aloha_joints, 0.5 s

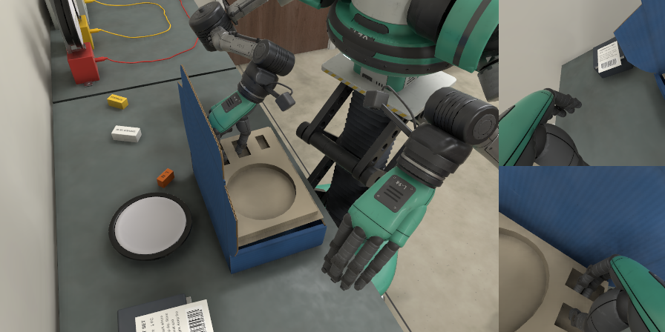R joints 63 29 -68 119 29 -109 89, 450 -47 99, -4 2 -100, 94 -34 -4, 18, tips 15 31 124, 23 64 125, 6 64 124, -10 42 56, -22 41 51. L joints 33 50 -3 121 48 -97 25, 493 311 203, 0 0 -100, -100 0 0, 96, tips 15 12 123, 21 -106 124, 4 -106 125, -12 -107 122, -28 -104 102. Torso joints 240. Base. Camera 814 445 687, -45 -53 -72, -77 64 1
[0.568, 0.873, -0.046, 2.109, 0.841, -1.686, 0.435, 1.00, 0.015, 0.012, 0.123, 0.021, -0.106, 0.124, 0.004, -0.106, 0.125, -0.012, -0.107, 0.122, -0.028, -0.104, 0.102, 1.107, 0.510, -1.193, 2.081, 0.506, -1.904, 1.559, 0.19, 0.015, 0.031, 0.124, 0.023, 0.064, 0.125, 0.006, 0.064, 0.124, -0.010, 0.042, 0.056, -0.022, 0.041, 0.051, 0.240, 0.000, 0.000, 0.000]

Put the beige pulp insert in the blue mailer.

[0.568, 0.874, -0.046, 2.109, 0.841, -1.687, 0.435, 1.00, 0.015, 0.012, 0.123, 0.021, -0.106, 0.124, 0.004, -0.106, 0.125, -0.012, -0.107, 0.122, -0.028, -0.104, 0.102, 1.090, 0.507, -1.212, 2.056, 0.479, -1.871, 1.561, 0.04, 0.016, 0.045, 0.119, 0.022, 0.057, 0.123, 0.006, 0.058, 0.122, -0.011, 0.042, 0.056, -0.021, 0.040, 0.051, 0.240, 0.000, 0.000, 0.000]
